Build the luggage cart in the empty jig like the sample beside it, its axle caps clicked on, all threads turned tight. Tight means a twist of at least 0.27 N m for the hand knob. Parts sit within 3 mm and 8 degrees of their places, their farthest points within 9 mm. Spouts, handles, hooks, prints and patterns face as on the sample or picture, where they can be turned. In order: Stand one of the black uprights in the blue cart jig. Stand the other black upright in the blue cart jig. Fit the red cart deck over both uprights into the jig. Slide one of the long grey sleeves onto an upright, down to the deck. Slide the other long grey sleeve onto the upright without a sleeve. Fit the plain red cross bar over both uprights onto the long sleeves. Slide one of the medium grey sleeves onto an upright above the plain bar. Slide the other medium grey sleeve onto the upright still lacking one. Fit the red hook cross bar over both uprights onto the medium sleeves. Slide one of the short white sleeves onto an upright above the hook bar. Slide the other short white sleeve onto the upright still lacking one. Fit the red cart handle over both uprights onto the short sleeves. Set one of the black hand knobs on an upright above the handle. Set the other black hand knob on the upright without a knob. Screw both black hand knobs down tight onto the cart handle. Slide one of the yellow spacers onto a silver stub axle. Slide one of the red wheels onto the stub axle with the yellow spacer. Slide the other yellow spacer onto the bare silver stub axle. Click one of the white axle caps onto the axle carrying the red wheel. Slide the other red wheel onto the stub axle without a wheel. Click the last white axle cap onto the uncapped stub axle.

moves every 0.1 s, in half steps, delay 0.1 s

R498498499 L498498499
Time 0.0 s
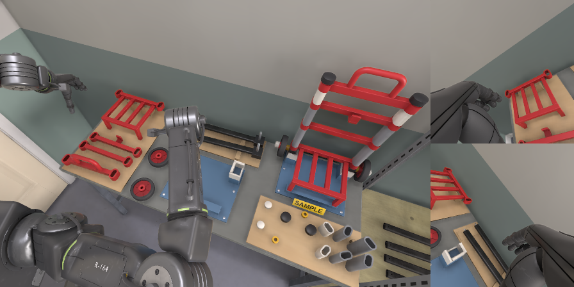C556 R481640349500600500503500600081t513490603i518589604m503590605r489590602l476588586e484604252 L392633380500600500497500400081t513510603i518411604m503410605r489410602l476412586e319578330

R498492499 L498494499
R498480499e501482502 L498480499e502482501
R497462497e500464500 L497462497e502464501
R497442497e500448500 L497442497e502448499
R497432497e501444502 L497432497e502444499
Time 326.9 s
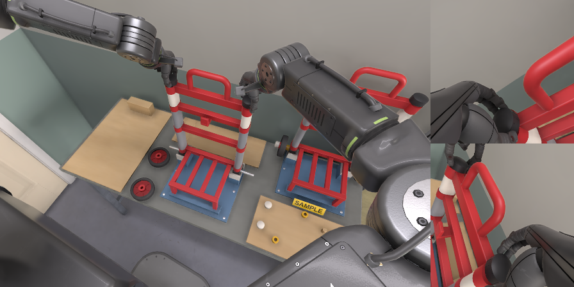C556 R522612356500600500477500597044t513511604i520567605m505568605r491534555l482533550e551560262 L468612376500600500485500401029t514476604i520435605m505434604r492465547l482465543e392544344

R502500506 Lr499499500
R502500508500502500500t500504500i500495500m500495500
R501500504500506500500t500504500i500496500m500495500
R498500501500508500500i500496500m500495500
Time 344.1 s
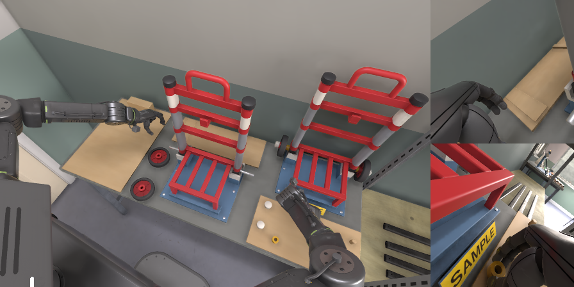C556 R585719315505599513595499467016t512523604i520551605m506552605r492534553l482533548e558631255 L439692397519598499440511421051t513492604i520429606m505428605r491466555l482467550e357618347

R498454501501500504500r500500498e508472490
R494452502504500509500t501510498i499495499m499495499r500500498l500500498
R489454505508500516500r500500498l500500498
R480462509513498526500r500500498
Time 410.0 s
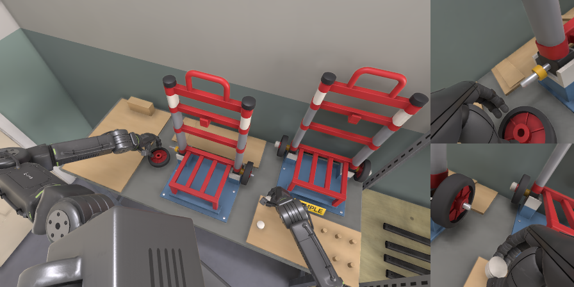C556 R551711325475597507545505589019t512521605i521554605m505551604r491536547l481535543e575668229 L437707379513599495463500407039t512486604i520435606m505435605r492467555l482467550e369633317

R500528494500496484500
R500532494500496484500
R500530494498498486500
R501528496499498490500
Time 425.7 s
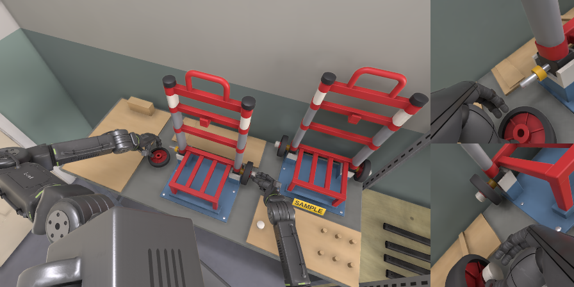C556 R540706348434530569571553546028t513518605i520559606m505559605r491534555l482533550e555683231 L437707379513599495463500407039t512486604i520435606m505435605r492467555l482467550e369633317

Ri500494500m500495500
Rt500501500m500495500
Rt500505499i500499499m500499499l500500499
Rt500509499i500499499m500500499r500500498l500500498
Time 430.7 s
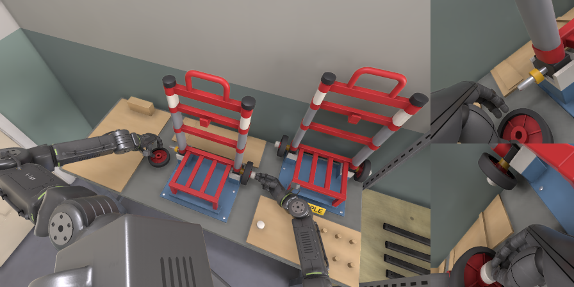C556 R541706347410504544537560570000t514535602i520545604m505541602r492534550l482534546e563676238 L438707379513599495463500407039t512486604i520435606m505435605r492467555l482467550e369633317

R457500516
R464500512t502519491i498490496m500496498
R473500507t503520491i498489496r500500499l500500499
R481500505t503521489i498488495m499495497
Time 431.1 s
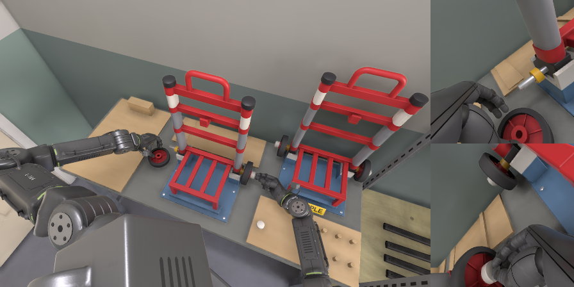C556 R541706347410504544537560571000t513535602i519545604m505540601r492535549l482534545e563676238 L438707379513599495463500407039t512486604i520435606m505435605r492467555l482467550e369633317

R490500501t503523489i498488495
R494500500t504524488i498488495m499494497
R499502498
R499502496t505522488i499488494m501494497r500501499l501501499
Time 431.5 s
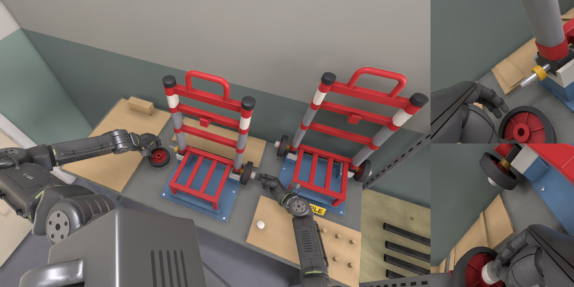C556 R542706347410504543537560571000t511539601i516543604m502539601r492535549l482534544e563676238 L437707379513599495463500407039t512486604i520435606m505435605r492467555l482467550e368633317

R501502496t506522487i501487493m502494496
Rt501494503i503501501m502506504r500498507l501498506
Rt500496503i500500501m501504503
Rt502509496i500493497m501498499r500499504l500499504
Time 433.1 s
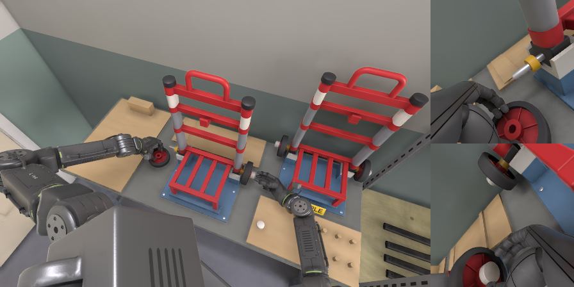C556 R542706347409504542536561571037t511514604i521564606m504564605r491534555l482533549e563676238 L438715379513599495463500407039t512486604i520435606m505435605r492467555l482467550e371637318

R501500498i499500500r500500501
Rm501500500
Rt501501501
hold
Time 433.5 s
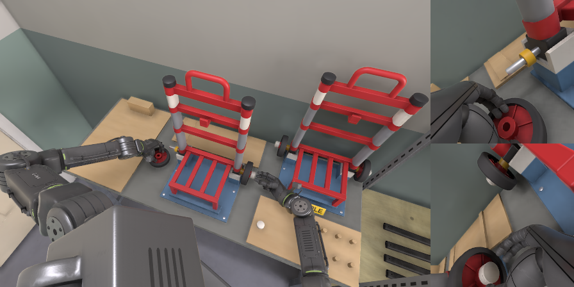C556 R542706347409504542535561571038t512514604i520565606m505564605r492534556l482533550e563676238 L438717379513599495463500407039t512486604i520435606m505435605r492467555l482467550e371639318

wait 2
R499498498502498501500
R498498499
R494498502
R490498503
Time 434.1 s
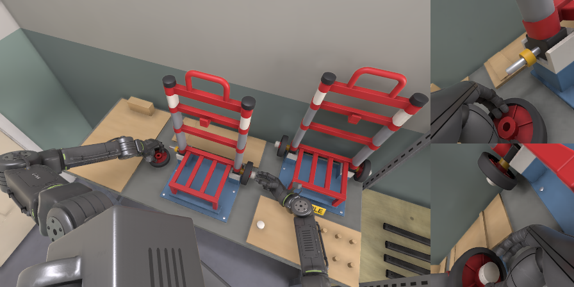C556 R542706347409503541535560572037t512515605i520564606m505564605r492534556l482533550e562676239 L438717379513599495463500407039t512486604i520435606m505435605r492467555l482467550e371639318

R488498503
R486498504501498502500
R486498504
R488500503
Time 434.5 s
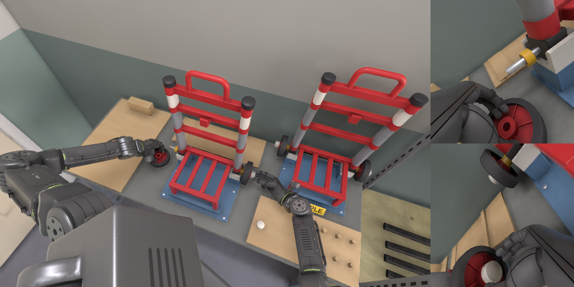C556 R540706348409502541534560572037t512515605i520564606m505564605r492534556l482533550e561676240 L438717379513599495463500407039t512486604i520435606m505435605r492467555l482467550e371639318

hold
R498500499
hold
hold
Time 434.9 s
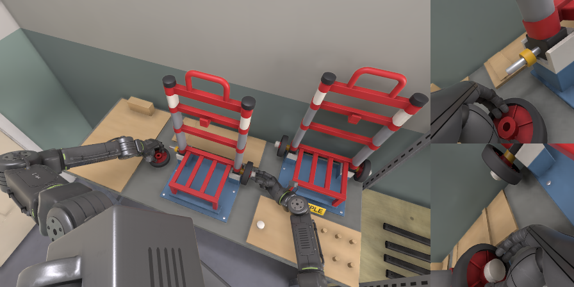C556 R539706348409502540533560572037t512515605i520564606m505564605r492534556l482533550e561677240 L438717379513599495463500407039t512486604i520435606m505435605r492467555l482467550e371639318

Rt500506500i500494500m500495500 L499500496t501495500i500506500m500505500
R499498498 L499502496
Ri500494500m500495500 Lt500495500i500506500m500505500
Rt500505500i500494500m500495500 L501502498t500496500i500506500m500506500
R499498498t500505500i500494500m500495500 Lt500496500i500506500m500505500
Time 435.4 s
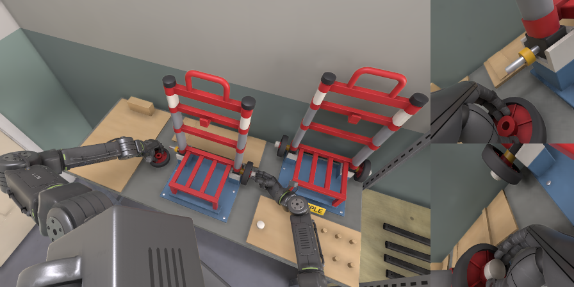C556 R539706348409502540533560572025t512520605i520557606m505558605r492534556l482533550e561677240 L438717379513599495463500407027t513481605i520443606m505441605r492467555l482467550e371639318

Rt500500499m500495500 Lt500496500i500507500m500505500
R501498498t501504499i499496499m500499500 Lt500498500i500507500m500505500
R503498497t501513497i499493498m500496498r500500498l500500499 Lt500500499i500502500m500505500
R505498495t502521494i498490497m499492497l501500498 Lt500497499i500503499m500501500
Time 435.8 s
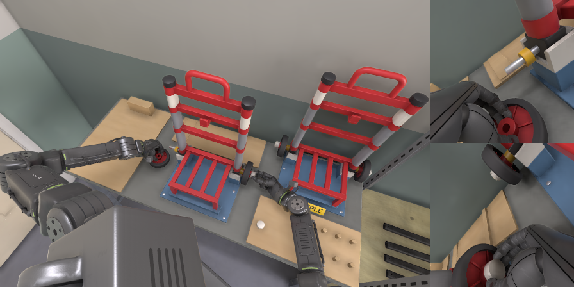C556 R539706348409502540533560572022t512521605i520556606m505556605r492534555l482533550e561677240 L438717379513599495463500407021t513481605i520449606m505446605r492467555l482467550e371639318

R507498494t502523493i498488496m499491496r500500497 Lt501488498i499506498m500502499r500500499l500500499
Ri498487496m500490496l501500498 Lt501479495i499509497m500505497r500500498l500500498
Rm500490496r500500498l500500498 Lt502475492i498511496m500508496r500500497l501500498
Rr500500498l500500498 Lt502477493l501500498
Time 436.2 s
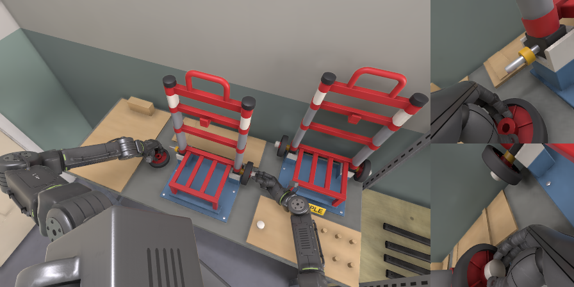C556 R539706348409502540533560572021t512522605i520555606m505556605r492534552l483533547e561677240 L438718379513599495463500407018t513479604i521449606m505446605r492467553l482467549e371639318

Rr500500498l500500498 Li497512496m499510496r500500498l501500498
Lr500500498l500500498
Rr500500498l500501498 Lr500500498l500500498
Rt501511497i499493498m500495498r500500499l500500499 L499496498
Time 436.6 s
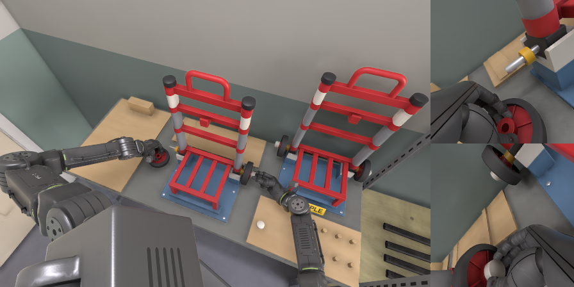C556 R539706348409502540533560572020t512522605i520555606m505555605r492534550l482533545e561677240 L438718379513599495463500407018t513479605i520449606m505446605r492467551l483467547e371639318

R507500496t500501500i500499500m500499500r500500501l500500501 L499490498r500500498l500500498
R509500496t500499500i500501500m500501500 L499482498
R509498494t500499500i500502500m500502500 L501470498
R507498494t500499500i500503500m500503500 L501470498r500499499l500499499
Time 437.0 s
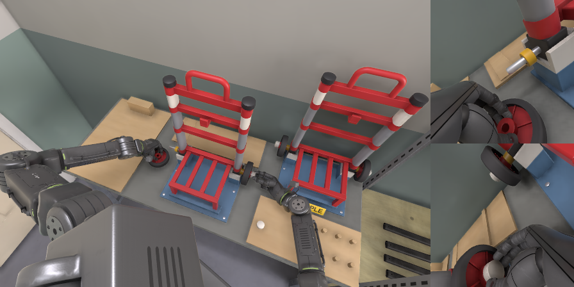C556 R541706348409502541533561572024t512520605i520556606m505557605r492534551l482533546e561677240 L438716379513599495463500407018t513479605i520449606m505446605r492467549l482467545e371638318

Rt500498500i500503500m500503500 L501476498
Rt500493500i500509500m500508500r500500502l500500501 L499486498
Rt501493500r500500503l501499502 Li498512495r499499499l500499499
hold
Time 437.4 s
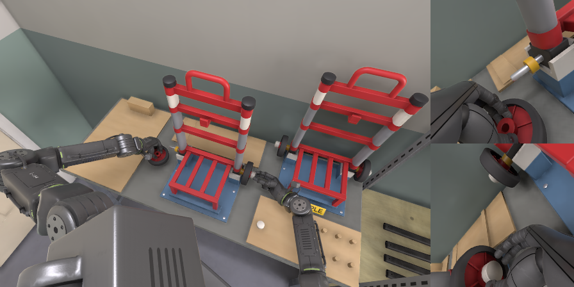C556 R541706348409502541533561572037t512515605i520564606m505564605r492533553l482533547e561676240 L438713379513599495463500407018t513479605i520449606m505446605r492466548l482466544e370636318

Rr500500502l501499502
hold
R507498494r500500501l500500501 L499490498t502478493r500499499
R518498489500498500500 L499478498
R529496484499498498500 L499466496
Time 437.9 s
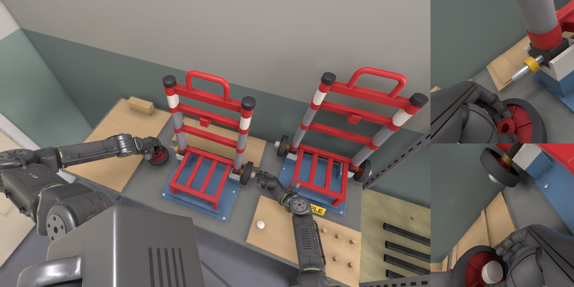C556 R541706348409502540533560572041t513512605i520566606m505566605r492533555l482532549e562676239 L438713379513599495463500407018t513479605i520450606m505446605r491465547l482465543e370636318

R536494478500496494500r500500501l500501501 L501458496498500499500e492500486
R534488472501496487500 L497460497494496493500e490510478
R525480462503494479500 L495466497491494488500e490520471
R517470454503492470500 L491472496484490479500e492524469
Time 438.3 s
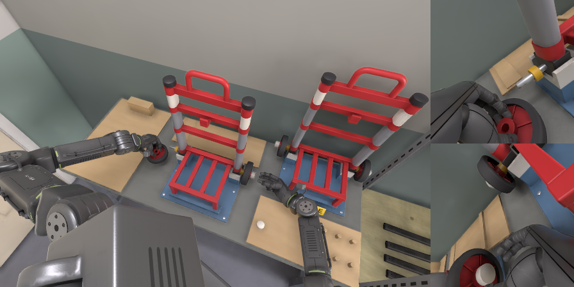C556 R546706345408505539534560573041t513512605i520566606m505566605r492533556l482533550e564675238 L438708379514599494463499407018t512479605i520450606m505446605r492464547l482465543e369636315

R510460446504490462500 L488476495479486475500e494528469
R506456445505488457500 L488478495473484468500e497536466
R505458447506486453500 L489480497472482464500e502544467
R504460453506484453500 L487484499469484463500e503540472
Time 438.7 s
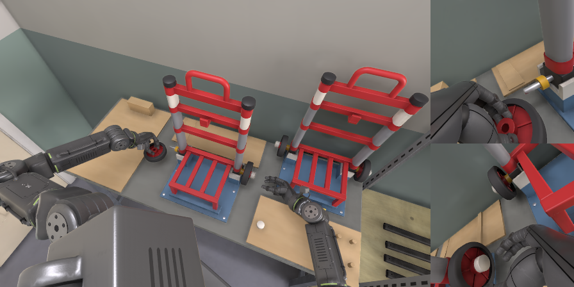C556 R548701337409522535541551575041t513512605i520566606m505566605r492533556l482533550e571671229 L437704378527595485469494405018t512479605i520450606m505446605r492464547l482465543e368641310

R504462460506484451500 L488488501471484462500
R505466465506484451500 L488492503471484462500
R504468470508484450500 L489496505471484462500
R505470472508482452500 L490498509471484462500
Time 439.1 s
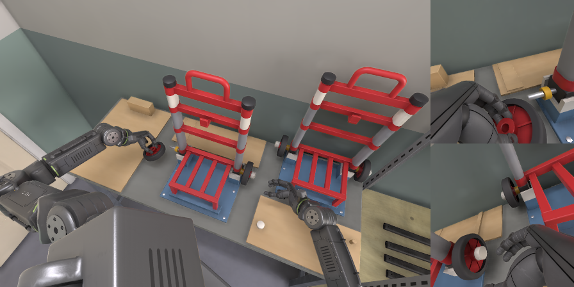C556 R549696331415545529547537580041t513512605i520566606m505566605r492533556l482533550e578665223 L436702378548584474476484404018t512479605i520450606m505446605r492464547l482465543e368647306

R504470474508482452500 L490500511473486460500
R504472476508482452500 L493502512473486460500
R502472477508482452500 L493504512473486460500
R502472477508482452500 L495506514473486460500
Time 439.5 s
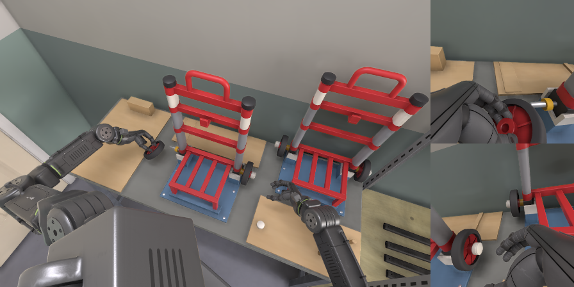C556 R550692326430567523546518587041t513512605i520566606m505566605r492533556l482533550e582660220 L435701380569564466479472406018t512479605i520450606m505446605r492464547l482465543e372654305

R500474475506482453500 L496508516473486460500
R500474475506484451500 L500510515473486460500
R497474474506484451500 L502510516475486459500
R497474474504484453500 L504512515475488459500
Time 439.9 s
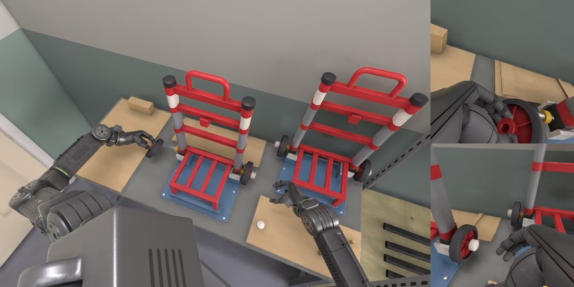C556 R551688322448583520540503591041t513512605i520566606m505566605r492533556l482533550e584657219 L435702383584541463479463410018t512479605i520450606m505446605r492464547l482465543e377662306

R497474472504484453500 L506514515475488459500
R495476474503486458500 L510516514475488459500e543534524
R496480478502488462500 L512516513473488460500e542530526
R495484483503490470500 L516514512475490461500e542526526
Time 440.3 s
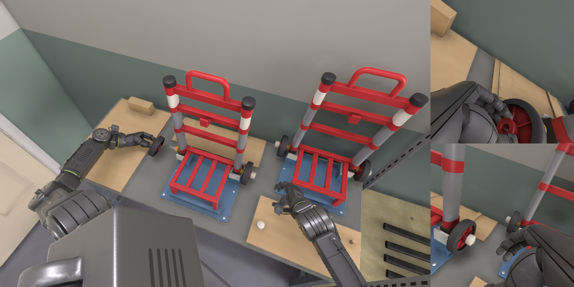C556 R551685319467592519533492594041t513512605i520566606m505566605r492533556l482533550e586655218 L436704385592518465476456413018t512479605i520450605m505446605r492464547l482465543e383667308

R498488486501494479500 L517514510479492466500
R497492490501496487500 L522510507482492472500
L525508500486494479500
L528504495492496486500
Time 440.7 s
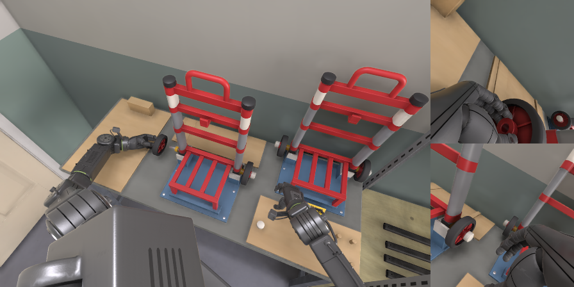C556 R551683317480596519528487595041t513512605i520566606m505566605r492533556l482533550e586653218 L438706387595495469470451418018t512478605i520450605m505446605r492464547l482465543e389671312

L529500490496498493500
L526498489
hold
hold
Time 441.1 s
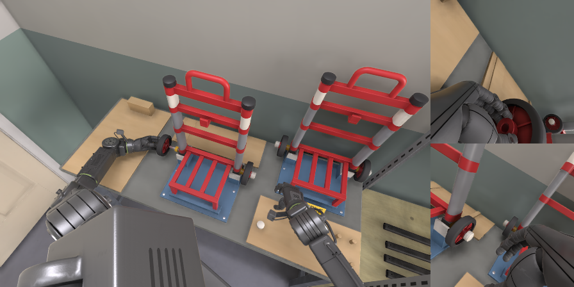C556 R551683317481596519527487595041t513512605i520566606m505566605r492533556l482533550e586653218 L443706387595488471469450419018t512478605i520450605m505446605r492464547l482465543e392674310

hold
hold
L500496500499500498500
L501496502499502496500
L504496501
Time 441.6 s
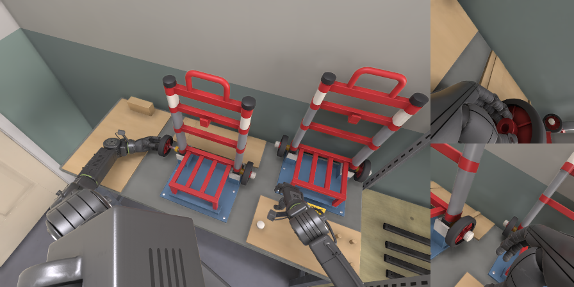C556 R551683317480596519527487595041t513512605i520566606m505566605r492533556l482533550e586653218 L444706386595487471469450420018t512478605i520450605m505446605r492464547l482465543e392674310

L508496498
L511498493
L514498490
L516498490
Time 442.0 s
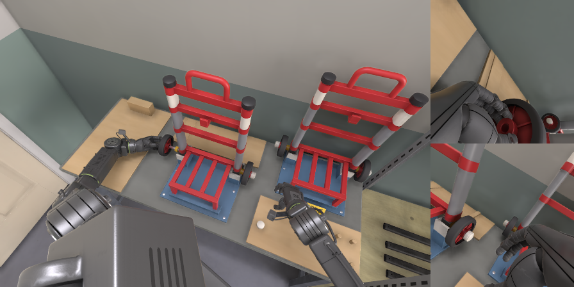C556 R551683317480596519527487595041t513512605i520566606m505566605r492533556l482533550e586653218 L445706386594486470467450420018t512478605i520450605m505446605r492464547l482465543e392674311

L520496491
L522496490
L526496489
L529498486
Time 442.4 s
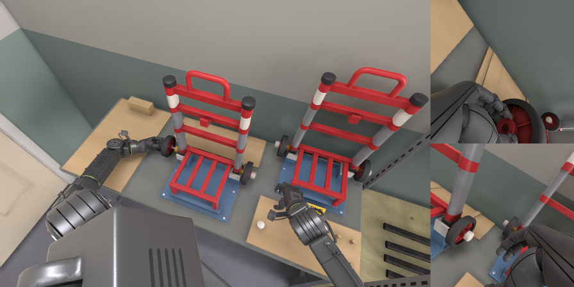C556 R551683317480596519527487595041t513512605i520566606m505566605r492533556l482533550e586653218 L448706385594486470467450420018t512478605i520450605m505446605r492464547l482465543e393675309

L533498483
L531498484t504477492m500509497r500499500
L526498487
L516498492
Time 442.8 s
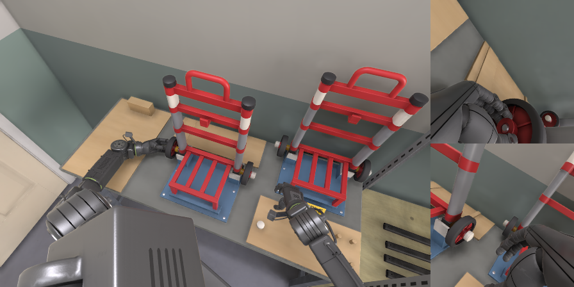C556 R551683317480596519527487595041t513512605i520566606m505566605r492533556l482533550e586653218 L452706383594486470467450420018t512478604i520450605m505446605r492464547l482465543e393676307

hold
hold
hold
L499498498t501489497i499506498m500505498
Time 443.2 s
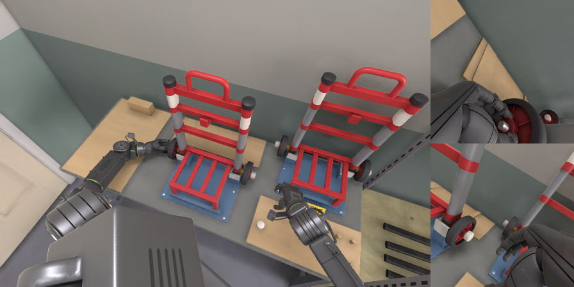C556 R551683317480596519527487595041t513512605i520566606m505566605r492533556l482533550e586653218 L454706383594486470467450420018t513478604i520449606m505446605r492464547l482465543e393677307

Lt499500500i500501500m500501500
L498498499t500501500i500499500m500499500
L496498499t500501500i500498500m500498500
Lt501501500i500498500m500498500
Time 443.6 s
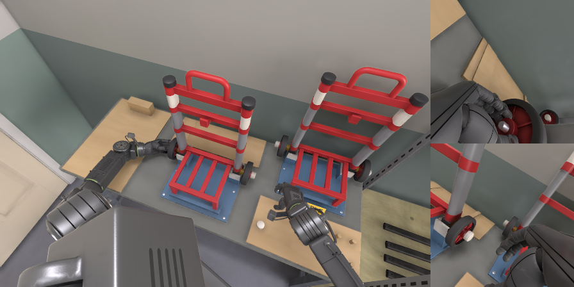C556 R551683317480596519527487595041t513512605i520566606m505566605r492533556l482533550e586653218 L454706383594486470467450420022t512480605i520447606m505444605r492464547l482465543e393677307

Lt501502500i500497500m500497500
Lt500507500i500489500m500492500r500502502l500500501
Li500489500m500492500r500501503l500502505
Lt500504500r500502506l500501504
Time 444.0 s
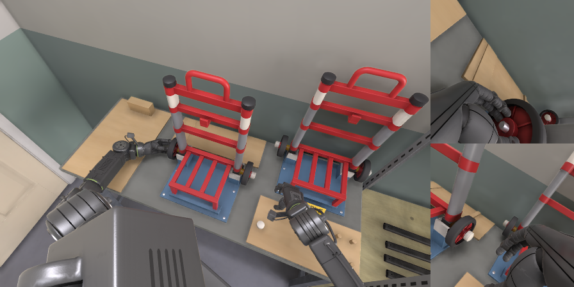C556 R551683317480596519527487595041t513512605i520566606m505566605r492533556l482533550e586653218 L454706383594486470467450420035t512486605i520438606m505437605r492465549l482466545e393676307

Li500497499r500500504l500501502
R501496498 L498498499r500500502l500500501
R510490497499498496500 L488498503m501500500r500500502l500500501
R522482498496498493500 L475496509502500499500
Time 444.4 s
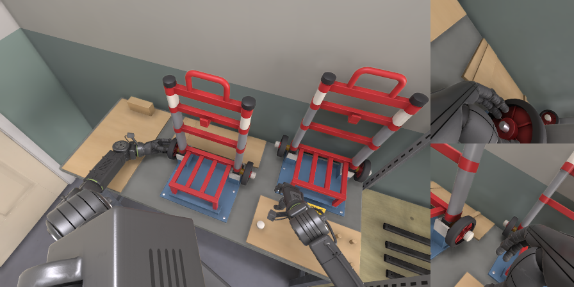C556 R551682317481596518527487595041t513512605i520566606m505566605r492533556l482533550e586653218 L453706383594486470467450420039t512487605i520435605m505435605r492466553l481467547e393676307

R537472500491496488500 L460492513502502501500l501500501
R549464504488496487500 L447486512505504505500r500500502l501501502
R547464504488496487500 L448472499509510510500
R538470502491496490500 L459456484514514515500
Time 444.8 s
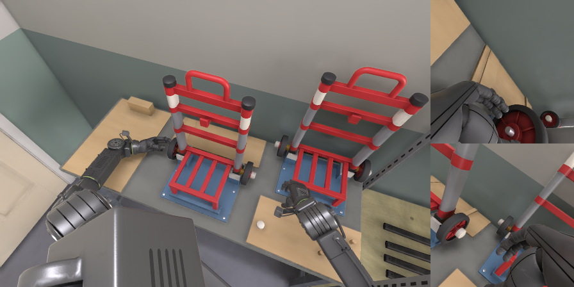C556 R558678317487598513524491597041t513512605i520566606m505566605r492533556l482533550e589648220 L446705385594489468467451419039t512487605i520435605m506435605r492466555l482468549e391674309

R522482498494498493500 L476436463518520520500l500500501e436450486
L490420447521526525500
R503496497 L505412434524530527500
L520412426526530528500
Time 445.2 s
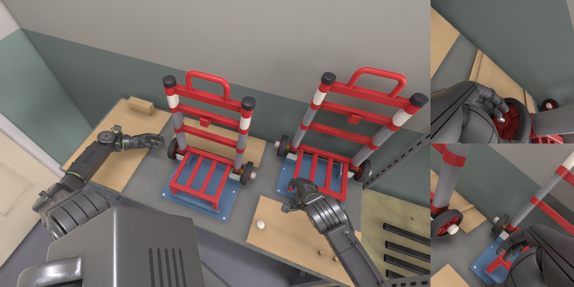C556 R561676317490599510523492597041t513512605i520566606m505566605r492533556l482533550e589646221 L443694378590505456463455419039t512487605i520435605m506435605r492466556l482468550e380665306

L535420420529530525500
L548432417531530525500
L562446413534528520500
L574458412538526517500e477474485
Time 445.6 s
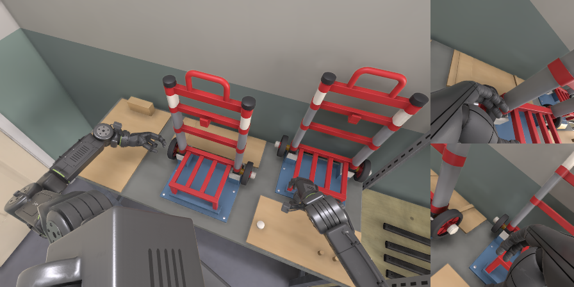C556 R561676317490599510523492597041t513512605i520566606m505566605r492533556l482533550e589646221 L448684366581523446457461418039t512487605i520435605m506435605r492466556l482468550e374659303

L586474411540524512500e485484490
Re502494499 L597486412544522509500e493490498
L605500412545522505500e502498508
L612508415546520502500
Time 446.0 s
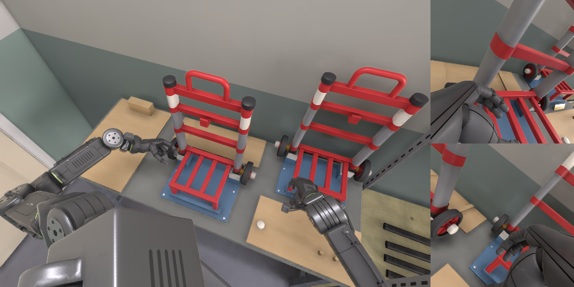C556 R561676317490599510523492597041t513512605i520566606m505566605r492533556l482533550e590646221 L464681351570544444447479418039t512487605i520435605m506435605r492466556l482468550e371655301

L616516416546520500500
L619522417544520503500
L619526419545520505500e544536550
L620528421543520507500e567572536
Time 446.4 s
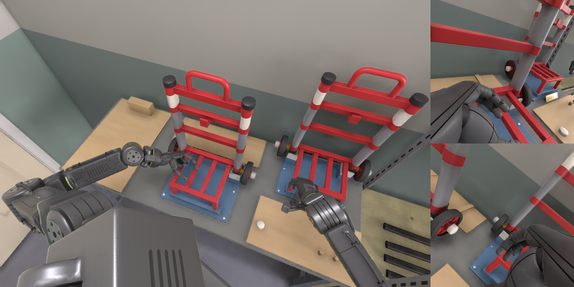C556 R561676317490599510523492597041t513512605i520566606m505566605r492533556l482533550e590646221 L483685338563559449438497421039t512487605i520435605m506435605r492466556l482468550e374656308

L620528423542520512500e593604517
L621530427541522516500e616616507
L622532431541522520500e632610507
L621534435538522525500
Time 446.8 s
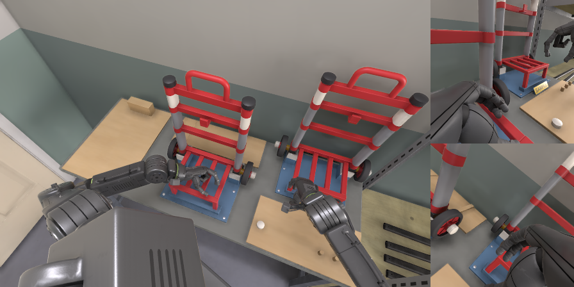C556 R561676317490599510523492597041t513512605i520566606m505566605r492533556l482533550e590646221 L501691326552574457429509430039t512487605i520435605m506435605r492466556l482468550e390673309

L619536440536520528500
L615536441535520530500
L611536444533520533500
L607536445531520533500
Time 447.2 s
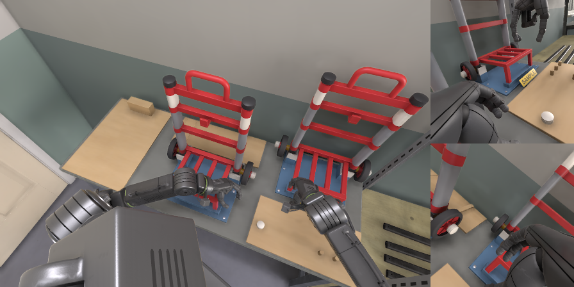C556 R561676317490599510523492597041t513512605i520566606m505566605r492533556l482533550e590646221 L519698317535588468420510441039t512487605i520435605m506435605r492466556l482468550e414685311

L602538448531520533500
L594536450529518532500
L581534456526516526500
L568530461523512523500
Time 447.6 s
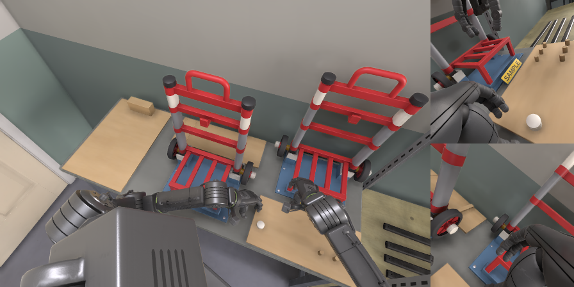C556 R561676317490599510523492597041t513512605i520566606m505566605r492533556l482533550e590646221 L535704310515597480413503450039t512487605i520435605m506435605r492466556l482468550e436688311

L551526472517510516500e570494500
L534520481511506511500e547492506
L516514490e523492510
hold
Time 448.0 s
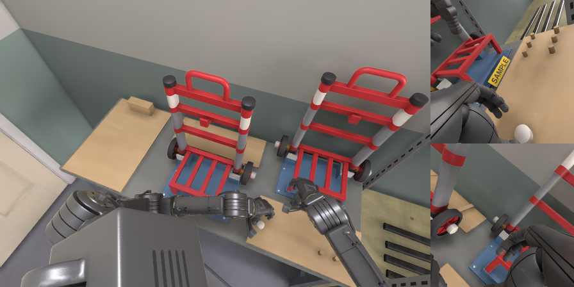C556 R561676317490599510523492597041t513512605i520566606m505566605r492533556l482533550e590646221 L542708306506599487411500454039t512487605i520435605m506435605r492466556l482468550e446687311

hold
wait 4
R496498501
R494500502 L496500501
hold
